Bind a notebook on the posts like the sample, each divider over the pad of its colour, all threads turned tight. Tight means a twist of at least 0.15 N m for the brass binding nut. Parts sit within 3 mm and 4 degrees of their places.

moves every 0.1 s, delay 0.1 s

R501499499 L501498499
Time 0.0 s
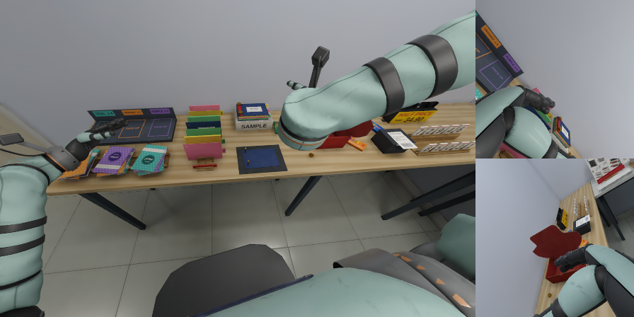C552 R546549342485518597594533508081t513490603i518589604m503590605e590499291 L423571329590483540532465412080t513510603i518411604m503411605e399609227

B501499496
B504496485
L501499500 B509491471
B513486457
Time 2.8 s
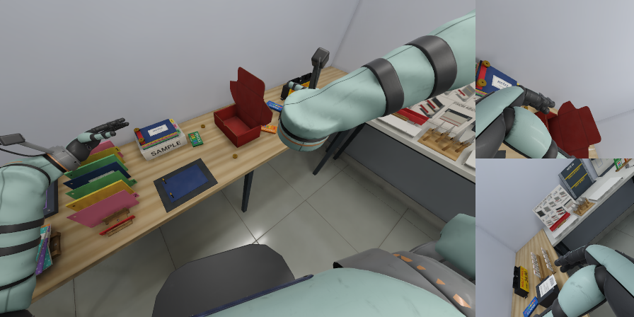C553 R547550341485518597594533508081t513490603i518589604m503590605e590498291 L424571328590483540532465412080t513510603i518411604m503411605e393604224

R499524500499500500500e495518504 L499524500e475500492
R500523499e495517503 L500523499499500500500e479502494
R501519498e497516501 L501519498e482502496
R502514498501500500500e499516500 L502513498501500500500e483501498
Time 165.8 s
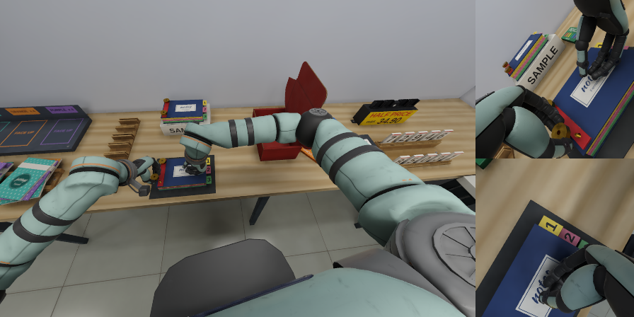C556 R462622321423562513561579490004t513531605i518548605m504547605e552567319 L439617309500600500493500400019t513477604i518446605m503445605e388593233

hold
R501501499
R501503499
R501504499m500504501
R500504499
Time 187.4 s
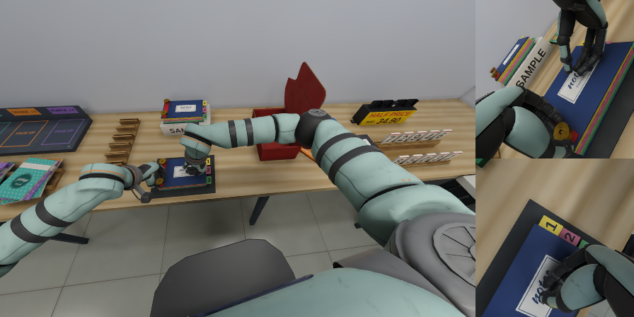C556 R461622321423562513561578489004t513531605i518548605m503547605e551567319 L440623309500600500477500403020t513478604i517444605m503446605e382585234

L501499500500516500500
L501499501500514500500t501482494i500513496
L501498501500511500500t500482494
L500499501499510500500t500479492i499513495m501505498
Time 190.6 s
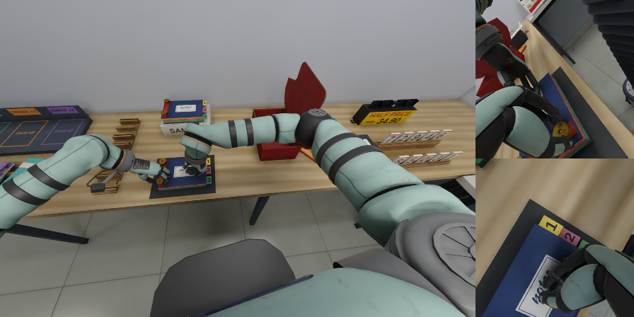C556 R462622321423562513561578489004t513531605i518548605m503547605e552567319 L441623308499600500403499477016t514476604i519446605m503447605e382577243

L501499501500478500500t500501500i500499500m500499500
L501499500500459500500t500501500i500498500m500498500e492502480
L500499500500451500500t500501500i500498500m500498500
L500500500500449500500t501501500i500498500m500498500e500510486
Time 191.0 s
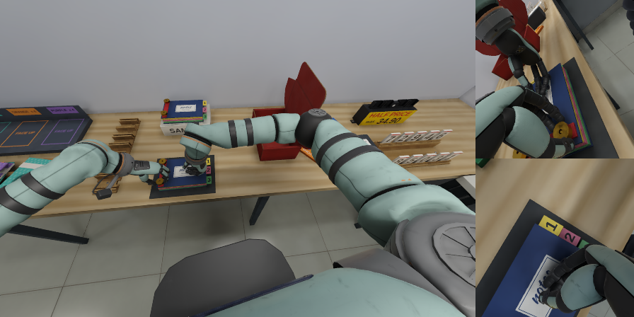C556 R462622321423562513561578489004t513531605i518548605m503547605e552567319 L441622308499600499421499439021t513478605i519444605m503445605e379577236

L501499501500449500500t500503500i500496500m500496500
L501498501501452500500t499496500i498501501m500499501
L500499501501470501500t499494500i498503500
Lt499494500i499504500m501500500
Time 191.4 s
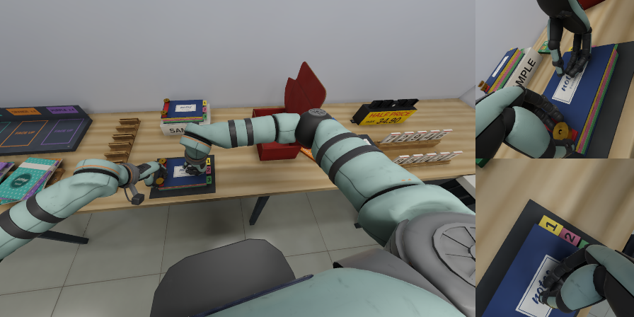C556 R461622321423562513561578489004t513531605i518548605m503547605e552567319 L441622309500600500480500402023t513478605i518442605m503442605e382584236

Rm499529505 Lt500500499i500505500m500500499
L500500501500500500500t500493498i500503499m500503499
Lt501483495i499509497m500506498
L500499500500502500500t502473490i499514494m500509497
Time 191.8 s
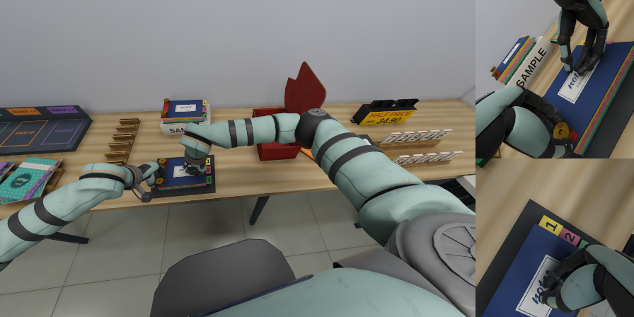C556 R461622321423562513561578489004t513531605i518548605m503547605e552567319 L441622309500600500484500401019t513477604i518445605m503445605e382584236

L500499500500509500500t503472489i499516494m500508497
L500499501500515500500
L500499501500517500500
L500499501500517500500m501506498
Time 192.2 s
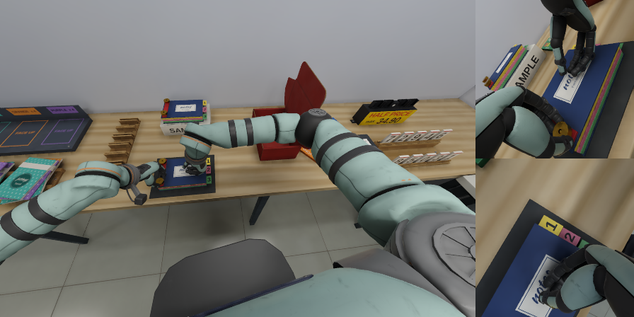C556 R462622321423562513561578489004t513531605i518548605m504547605e552567319 L441622309500600500466500406016t515475604i517445605m503447604e381581235

L500499501500514500500t500475490
L501499501500511500500
L501499501500509500500
L501499501500509500500t497475489
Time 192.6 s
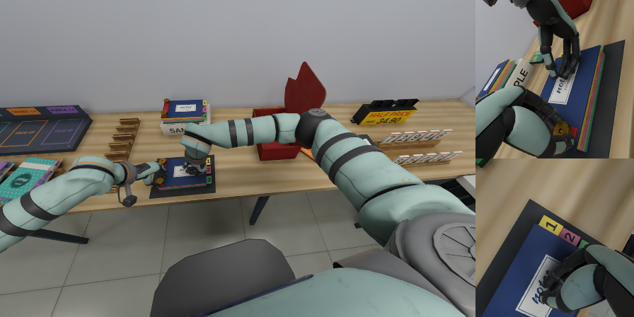C556 R462622321423562513561578489004t513531605i518548605m504547605e552567319 L441622309499600500450500413016t517475604i517445605m503447604e379579235

L501499500499510500500
L501499500499510500500
L501499501500509500500t496475490
L501499501500509499500
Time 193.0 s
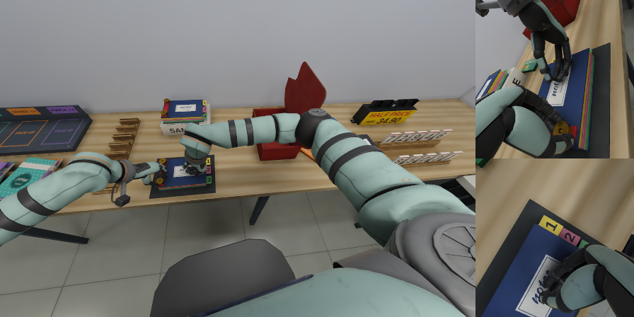C556 R462622321423562513561578489004t513531605i518548605m504547605e552567319 L440622309499600500438499421016t517475604i517445605m503447604e379577236

L501499501500509499500
L501499501500509500500t495475490
L501499501500510500500
L501499501500510500500
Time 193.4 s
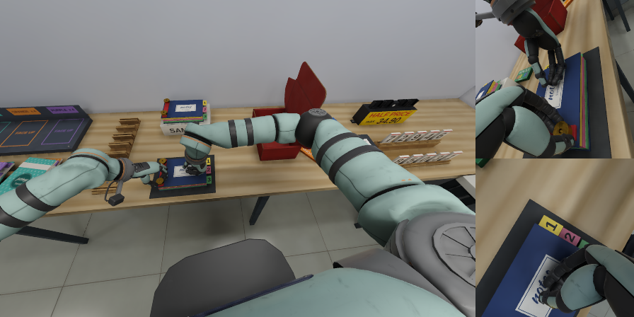C556 R462622321423562513561578489004t513531605i518548605m504547605e552567319 L441622309500600500428500431016t515475604i517445605m503447604e379576237

L501499501500509500500
L501499501500509500500
L501499501500510500500
L501499501500510500500t495475489
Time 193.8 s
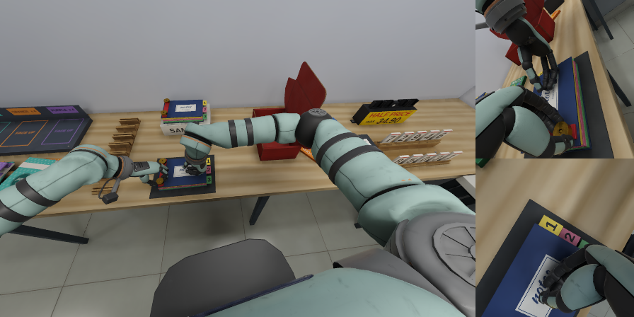C556 R462622321423562513561578489004t513531605i518548605m504547605e552567319 L441622309500600500419500442016t515475604i517445605m503447604e379575238

Rm498529505 L501499501500509500500
L501499501500509500500
L501499501500509500500
Rm498528505 L502499501500510500500
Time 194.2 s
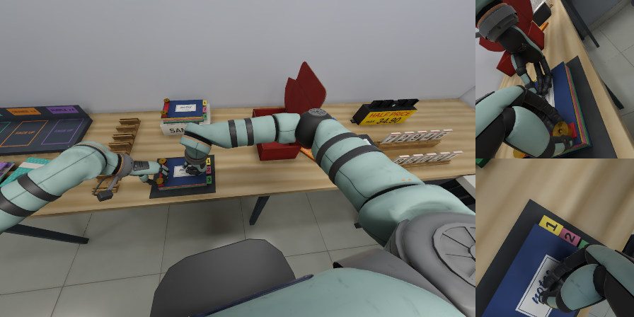C556 R462622321423562513561578489005t513531605i518548605m503547605e552567319 L440622309500600500412500453016t514475604i517445605m503447604e379575239

L502499501499510500500
L501499501499509500500
L501499501500509501500
Rm499528505 L501499501500510501500
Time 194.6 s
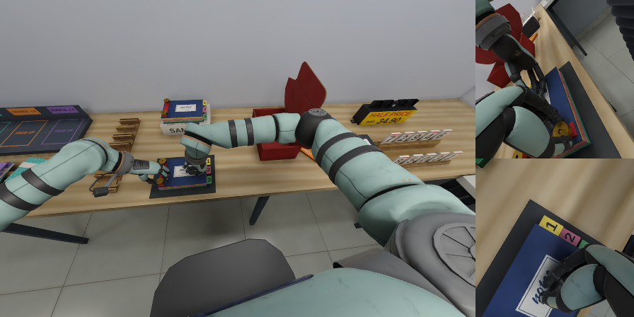C556 R462622321423562513561578489005t513531605i518548605m503547606e552567319 L441622309499600500405499468016t514475604i517445605m503447604e380575242

L501499501500510500500
L501499501500509500500
hold
L502499501500502500500t495475490m501507497
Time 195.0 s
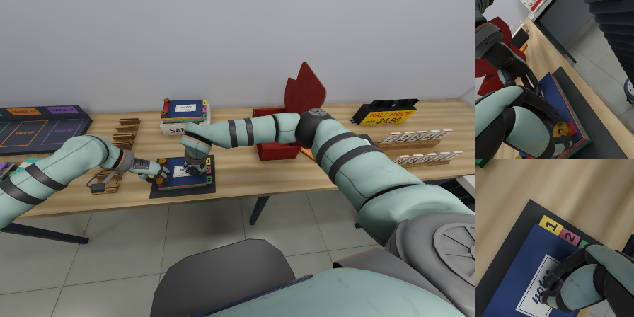C556 R462622321423562513561578489005t513531605i518548605m503548606e552567319 L441622309500600500403500477016t514475604i517445605m503447604e381575244

hold
hold
Rm499527505 L501499501
hold
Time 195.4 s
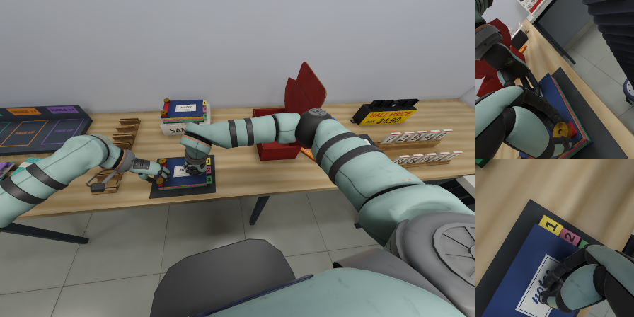C556 R462622321423562513561578489005t513531605i518548605m503548606e552567319 L441622308500600500403500477017t512476604i517446605m504447604e381575244

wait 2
Lt498484495i500509498m500504499
L501499501500496500500t500497500i500502500m500501500
Rm499527504 L501499501500478501500t500501500i500499500m500499500
L501500501500459501500t500501500i500498500m500498500
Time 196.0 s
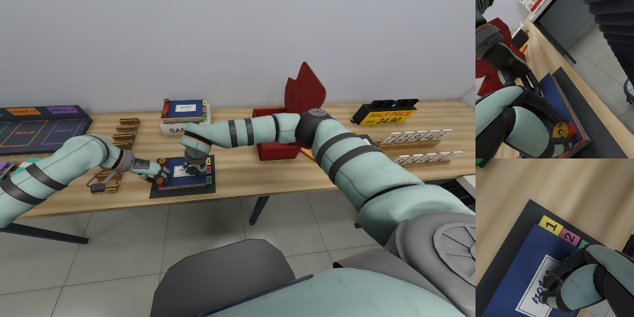C556 R462622321423562513561578489004t513531605i518548605m503547606e552567319 L441622309499600500405499470019t512477605i518445605m503446605e380575241

L500500500500451500500t500501500m500498500e494502481
L501499500500449499500t500502500i500498500m500497500
L501499500501449500500t500504500i499496500m500496500
L501499501501452500500t501495499i500499500m500502500
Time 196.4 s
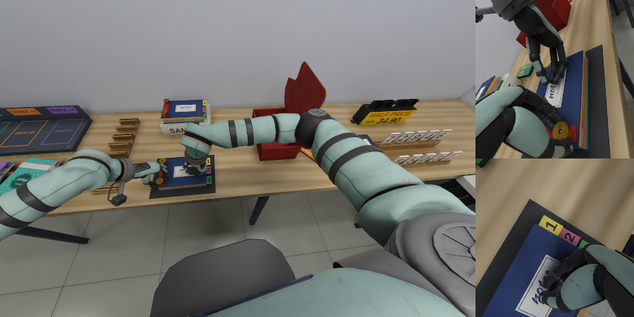C556 R462622321423562513561578489004t513531605i518548605m504547605e552567319 L441623309499600499450499413023t512479605i518443605m503443605e379578236

L500499501501470500500t501493499m500504500
Lt501493500i501500500
Lt501500500m500504500
Lt501498499i500501500m500499500
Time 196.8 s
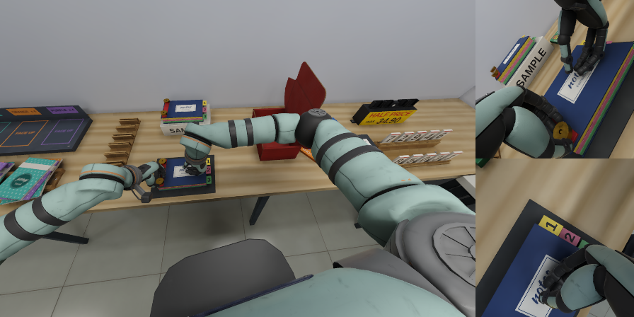C556 R462622321423562513561578489004t513531605i518548605m504547605e552567319 L441623309500600500484500401021t512477605i518441605m503446605e381582236

Lt501489497i500507499m500503499
L501499500500501500500t502478493i499513497m500505498
Rm498528505 L501499501500508500500t503473490i499516495m500508497
L500499501500516500500
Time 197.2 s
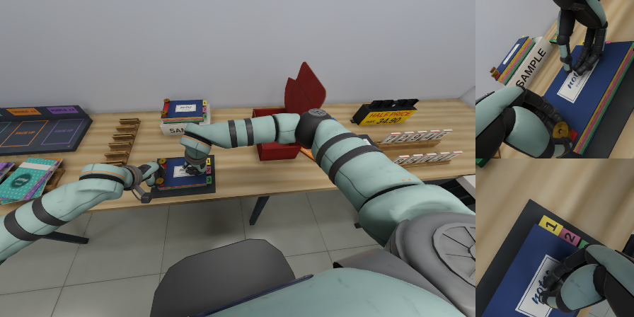C556 R462622321423562513561578489004t513531605i518548605m504547605e552567319 L441623309500600500479500402017t513476604i518445605m503446605e381581236

L500499501500518500500t503474490m501509497
L501499501500516500500m501508497
L501499501500513500500t500474489i500514495
L501499501500511500500
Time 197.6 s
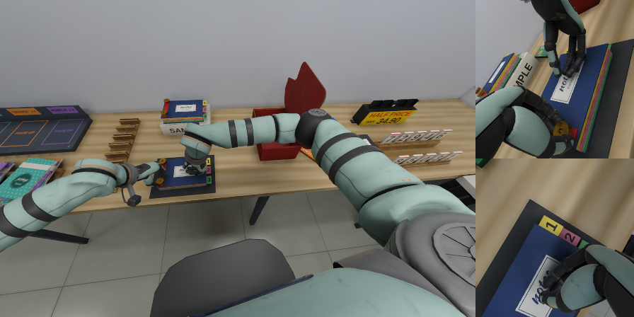C556 R462622321423562513561578489004t513531605i518548605m503547605e552567319 L441623309499600500455500411016t516475604i518445605m503448605e379577235

Rm499528505 L501499501499510500500
L502499501499510500500
L502499500500510500500t496475489
L502499500500510500500
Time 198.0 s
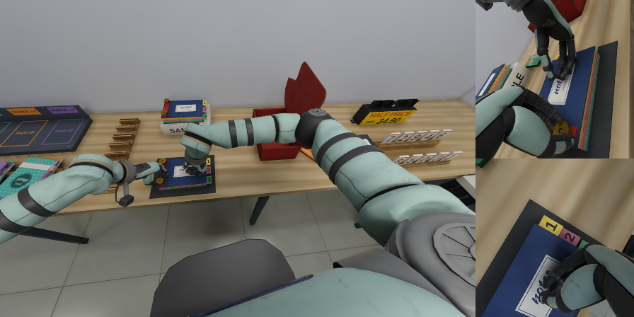C556 R462622321423562513561578489004t513531605i518548605m503547605e552567319 L440623309499600500442499418015t517474604i518445605m503448605e378575236

L502499501500509500500
L502499501500509500500
L502499501500510500500
L502499501500510499500t495475490
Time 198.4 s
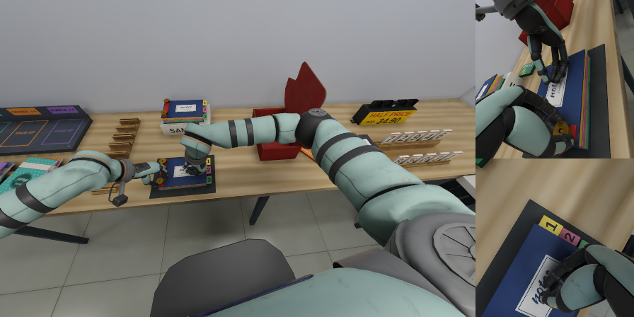C556 R462622321423562513561578489004t513531605i518548605m503547605e552567319 L441623309499600500433499426016t516475604i518445605m503448605e378573237

Rm499528504 L502498501500510499500
L501498501500510500500
L502499501500510500500
Rm499529505 L502499500500509500500
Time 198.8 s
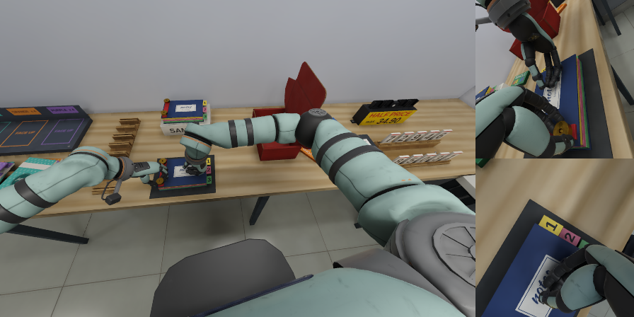C556 R462622321423562513561578489004t513531605i518548605m504547605e552567319 L441623309500600500423500436016t515475604i518445605m503448605e378573238

L501499500500509500500
L502499501500510500500t495474489
L502499501500510500500
L502499500500510500500
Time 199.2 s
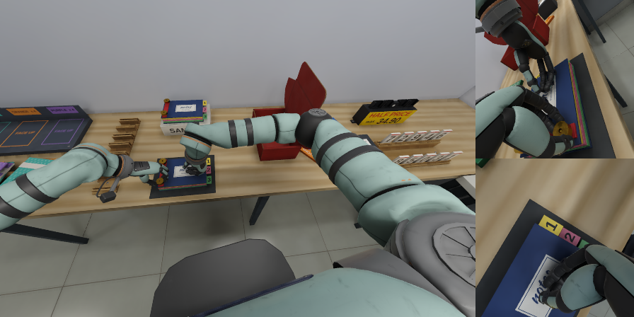C556 R462622321423562513561578489004t513531605i518548605m504547605e552567319 L441623309500600500415500447016t514475604i518445605m503448605e378572239

L502499501500510500500
L502499501500510500500
L502499501500510500500
Rm498529505 L502499501500510500500
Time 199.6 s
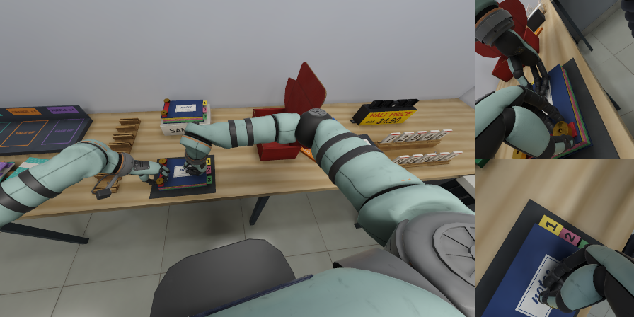C556 R462622321423562513562578489004t513531605i518548605m504547605e552567319 L441623309500600500409500459016t515475604i518445605m503448605e379573241

L502499500499510500500t493474489
L502499500499510500500
L502499499500510500500
L502498499500509500500t501476491i499515495m501505498
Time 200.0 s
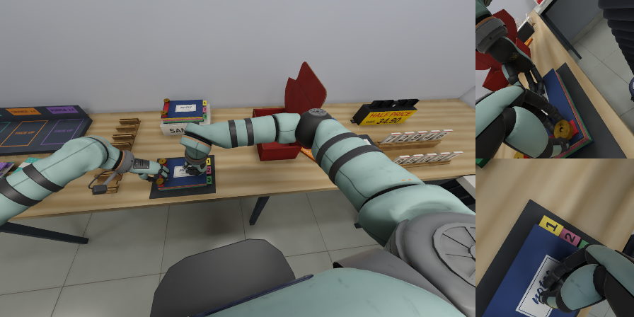C556 R462622321423562513562578489004t513531605i518548605m503547605e552567319 L441623309500600500404500473008t502468601i518445605m503451604e380573243

Rm499529505 L502498498500506500500t512480493i499516495m501506498
Lt512489496i499515495
Li499515495m500507498
Rm500529505 Lt511489496i499515494
L500499499500500500500i499516494m500507497
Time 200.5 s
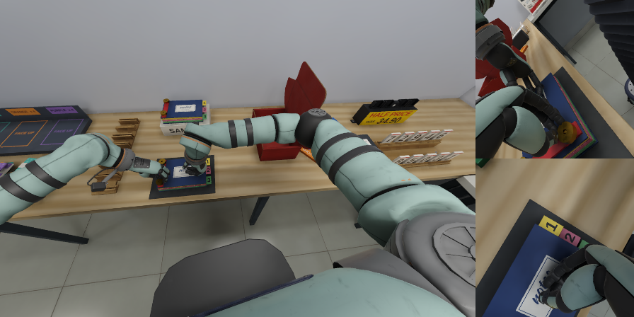C556 R461622321423562513561578489004t513531605i518548605m503547605e552567319 L441622309500600501403500477000t504459599i518449605m504452604e380573244

Lt511488496m500507497
Li499516494m500508497
Lt511487495
Lt511487494
L499501497t510493497i498512495m500504497
L498502495499500501500t508508503i499501499m500495500
L498502494t506522505i500491500m500489500
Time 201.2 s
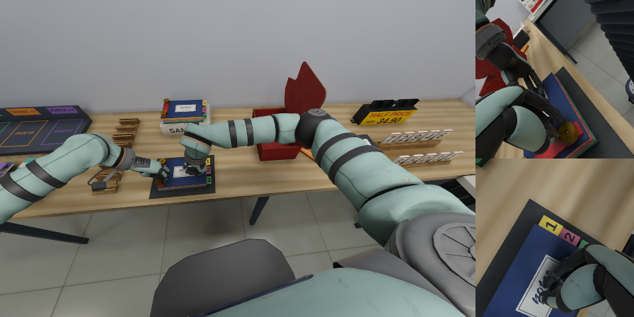C556 R461622321423562513561578489004t513531605i518548605m503547605e551567319 L441622309500600501403500477000t503458599i518448605m503451605e380573244

L498502495499501500500t509526505i500490500m500488500
Lt509530505i500489500
L498503496499498500500t512523505i499501500m500501500
L498504498499481501500t514522503i500501500m500499500
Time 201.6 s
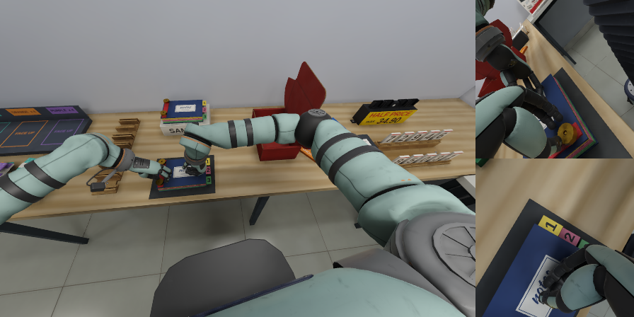C556 R461622321423562513561578489005t513531605i518548605m504547605e551568319 L441622309500600500403500477025t507477603i518438605m503440605e380573244

L499501501499461501500t507507501i500502500
L501499500500452500500t500497500m500498500e493499481
L502499500501450500500t496493500
L501499500501449500500t496493500
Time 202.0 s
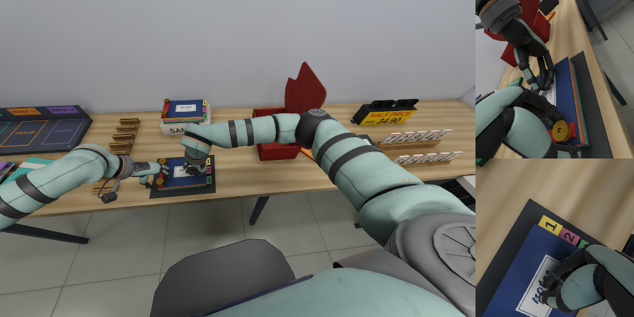C556 R461622321423562513561578489005t513531605i518548605m504548606e552568319 L441623308499600499431498427035t515487604i518440605m503439605e378573237

L500499501501449500500t498498500i500501500m500501500
L500498502501466500500t500495500i500504500m500504500
L500498502501487500500t500495500m500504500
Rm499528505 Li500504500m500504500
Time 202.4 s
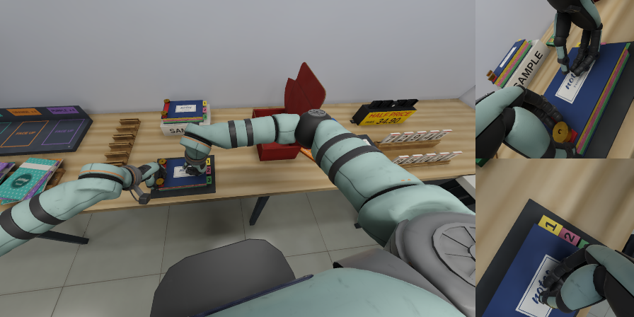C556 R461623321423562513561578489005t513531605i518548605m504548606e551568319 L441623309500600500484500401027t513482605i518442605m503441605e380579237

Lt500495500i500504500m500504500
Lt500496500i500504500m500504500
Lt500501500i500499500m500504500
L500500500500507500500m500505500
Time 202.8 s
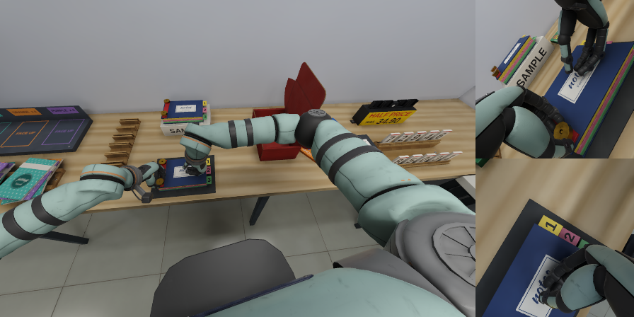C556 R461622321423562513561578489005t513531605i518548605m503548606e552568319 L441623309500600500484500401020t513478605i518445606m503446605e380580237

L500500500500515500500t500496499i500503499m500501500
L500499500499518500500t501484496i499511497m500503498
Rm499527504 L501499500499517500500t502479494i499514496m501505497
L501499501500513500500i499514496
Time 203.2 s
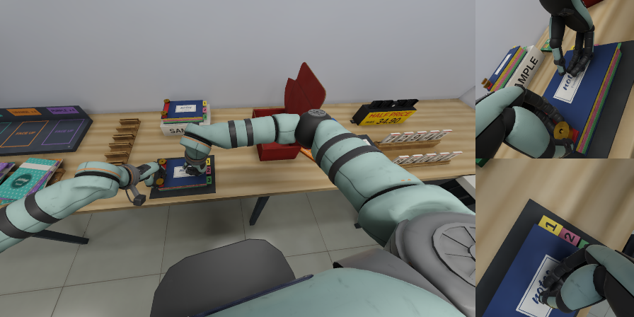C556 R461622321423562513561578489005t513531605i518548605m503548606e552568319 L440623309500600499464499407018t513477604i518445605m503447605e378575236

L501499500500510500500t501480493m501506498
L501499500500510500500t500477491i499516494
L501499500500510500500t500474490i499518493m500507497
L501499500500509500500t499472488i499520492m500508496
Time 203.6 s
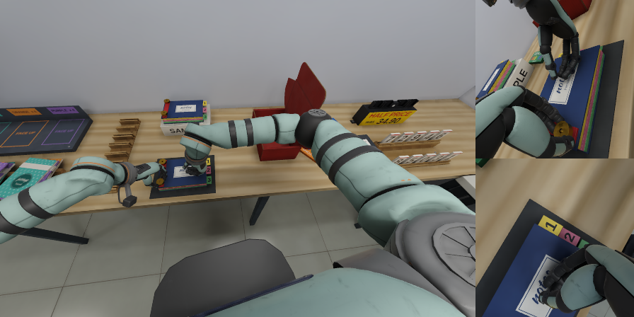C556 R462622321423562513561578489004t513531605i518548605m503547605e552567319 L440623309499600500449500414016t516476604i517445605m504448605e378573236

L501499500500509500500
L501499500499509500500t498473488m501507497
L501499501499509500500t497473488
L501499500500509500500
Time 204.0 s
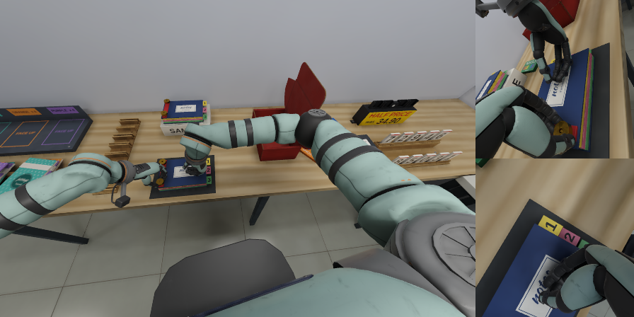C556 R462622321423562513561578489004t513531605i518548605m503547605e552567319 L440623309499600499436499423015t518475604i515445605m503449604e377571237

L501499500500509500500
L502499500500510500500t494473488
L502499500500510500500
L502499500500509500500
